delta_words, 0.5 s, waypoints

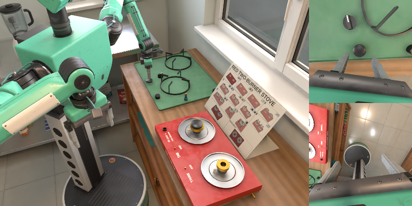R -215 573 550, 0 100 1, -73 0 -69, 110. L -94 979 1452, 1 100 -1, 11 -1 -99, 60. Base. Camera 1055, -4 65 76, 100 6 0

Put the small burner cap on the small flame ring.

R right 1 away 1 L left 1 down 53 away 3 tipaway 1 ccw 1 B500500500
